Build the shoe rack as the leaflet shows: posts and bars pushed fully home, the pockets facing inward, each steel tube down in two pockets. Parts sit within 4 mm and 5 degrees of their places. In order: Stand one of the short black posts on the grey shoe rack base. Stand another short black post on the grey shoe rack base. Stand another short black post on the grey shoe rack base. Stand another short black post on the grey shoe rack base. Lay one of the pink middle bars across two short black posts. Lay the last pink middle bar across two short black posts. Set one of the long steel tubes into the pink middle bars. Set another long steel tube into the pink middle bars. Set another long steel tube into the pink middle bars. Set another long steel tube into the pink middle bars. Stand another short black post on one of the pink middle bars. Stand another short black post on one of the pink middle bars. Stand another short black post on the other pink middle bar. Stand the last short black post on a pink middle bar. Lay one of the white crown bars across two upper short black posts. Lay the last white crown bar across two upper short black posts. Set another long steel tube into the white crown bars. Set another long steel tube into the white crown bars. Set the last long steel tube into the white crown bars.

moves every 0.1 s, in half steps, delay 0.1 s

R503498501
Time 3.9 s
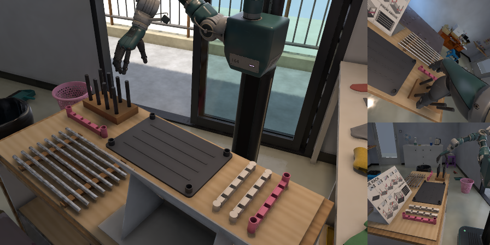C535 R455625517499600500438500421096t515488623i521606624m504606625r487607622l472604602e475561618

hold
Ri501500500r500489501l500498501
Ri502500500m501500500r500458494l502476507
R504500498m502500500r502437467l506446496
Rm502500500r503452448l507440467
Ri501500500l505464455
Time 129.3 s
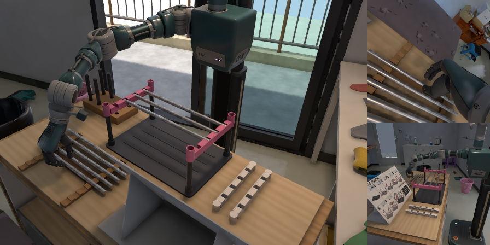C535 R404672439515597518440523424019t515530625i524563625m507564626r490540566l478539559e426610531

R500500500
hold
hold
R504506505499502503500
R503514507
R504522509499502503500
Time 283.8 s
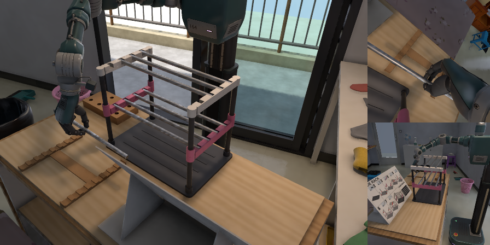C535 R418652457527590534444543430008t515536624i524559625m506559625r490541557l478541552e417572538

R550390474496500502500r500502499l500501499e515444489
R555394476e518444487
R560396481498500501500
R565396483
R568398484499500503500
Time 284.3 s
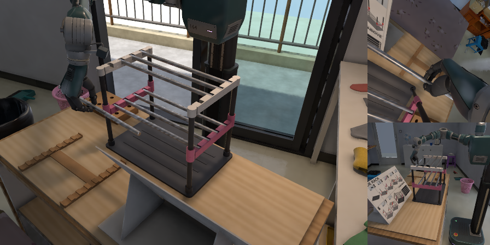C535 R431625451526591531443541429008t515536624i524559625m506559625r490543556l478542551e421556535

R571402487
R579406490498500501500e533448485
R586416495496500502500e533448487
R591430501e532454489
R600454515499500503500e529464491
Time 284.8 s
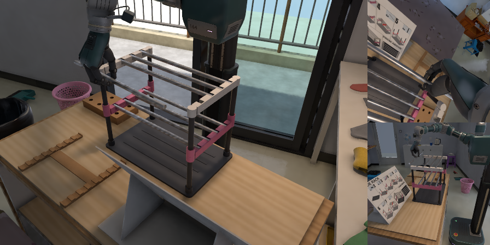C535 R450601448524593529442538428008t515536624i524559625m506559625r490543556l478542551e428543532

R600476526498500501500e523470493
R585494531
R563500526
R539502517
R524500509
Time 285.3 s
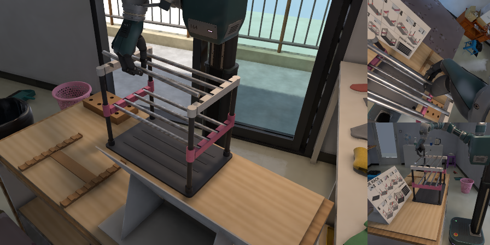C535 R470597454523593528441536428008t515536624i524559625m506559625r490543556l478542551e433536531

hold
hold
hold
R500510500499500498500
R498518501496500497500t500509497
R498522501
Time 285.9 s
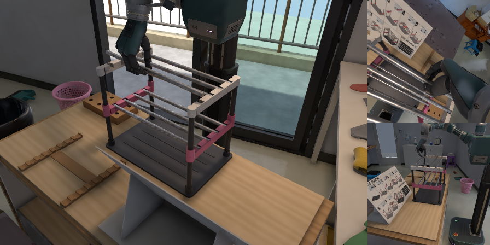C535 R472598454524593528442537428008t515536624i524559625m506559625r490543556l478542551e434536531

R500516500
R503514501
R504512500
R507508497
R509504496
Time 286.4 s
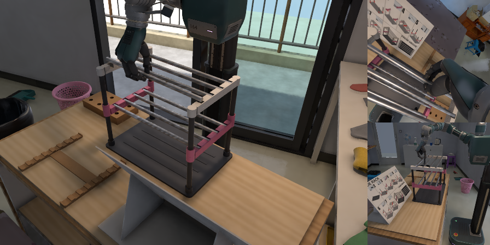C535 R471602454525593527442536427008t515536624i524559625m506559625r490543556l478542551e432538531

R509504496
R506506499499500498500
R503508501498500496500
R501510502496500497500
R501512502496500497500
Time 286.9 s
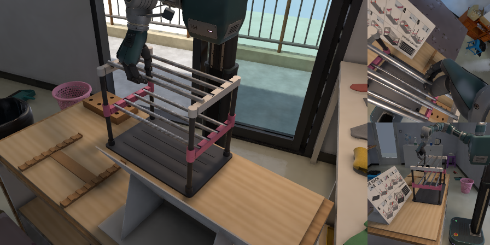C535 R472604453526593527443537427008t515536624i524559625m506559625r490543556l478542551e432539530

R502512504
R501506502499500498500
hold
hold
hold
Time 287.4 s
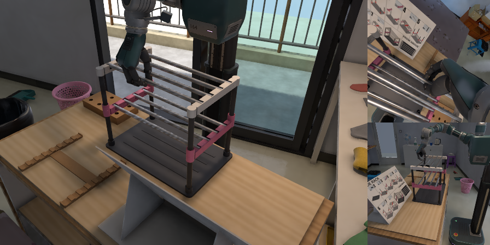C535 R472606454527593525443537426008t515535624i524559625m506559625r490543556l478542551e430541531

hold
hold
R504498500
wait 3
Rt500505499i499497499m500497499
Rt501500500i500499500m500499500
Rt500499500i500501500m500501500
Rt500499500i500502500m500502500
Rt500499500i500503500m500503500
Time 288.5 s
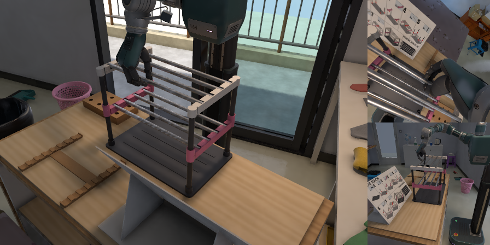C535 R472606454527593525443537426011t515533624i524560625m506559625r490543556l478542551e430541531

Rt500498500i500503500m500503500
Rt500491500i500509500m500509500r500499504l500499503
Rt500487500i500512500m500512500
Rm500510500r500498507l501498506
Rl500499503
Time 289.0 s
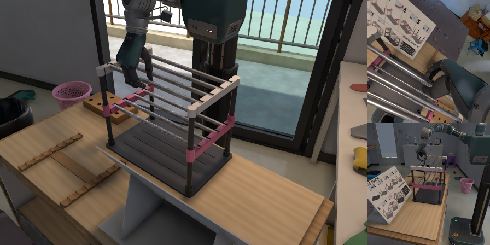C535 R472606454527593525443537426029t515525624i524570625m506569625r490542559l478541553e430541531

Rr500500503l500500503
Rr500500502l500500502
R502496499r500500502e504494500
R500486496
R500470496l501500501
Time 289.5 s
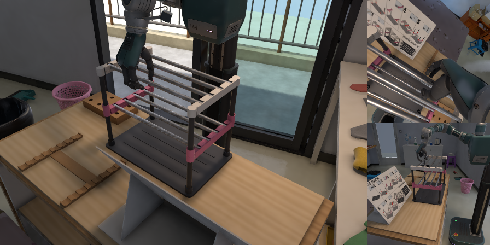C535 R472606453527593525443537426040t515520624i524574625m506574625r490541565l478540558e431540531

R502454499
R510438511
R521422526l500499501
R536422543e508456527
R547432558e508454532
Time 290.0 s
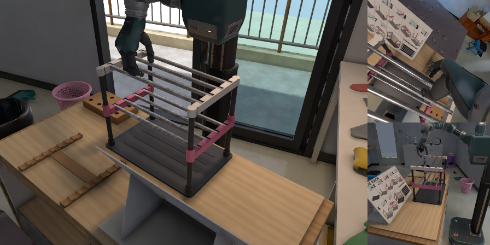C535 R473593455527593525443537426040t515520624i524574625m506574625r490541566l479539559e432535534

R547450558
R536468545
R526484528
R517492517
R511496508
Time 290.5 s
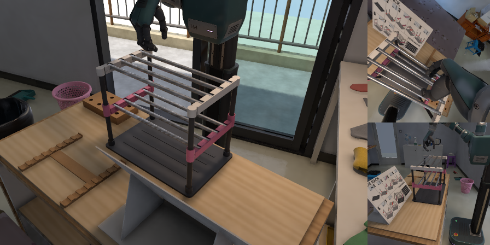C535 R482582467527593525443536426040t515520624i524574625m506574625r490541566l479539560e433527540

hold
hold
hold
hold
hold
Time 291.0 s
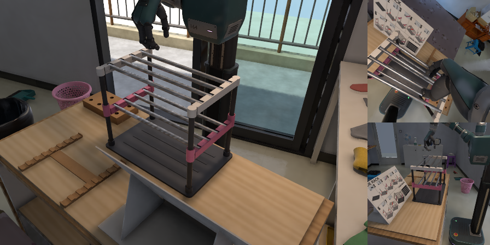C535 R483581468527593525443537426040t515520624i524574625m506574625r490541566l479539560e433526541

hold
hold
hold
hold
hold
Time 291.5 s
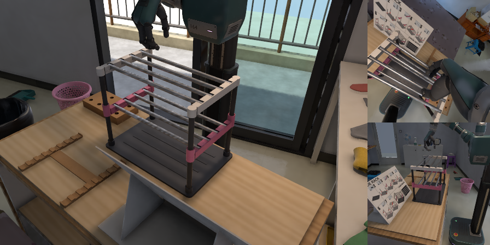C535 R483581468528593525443537426040t515520624i524574625m506574625r490541566l479539560e433526541

done
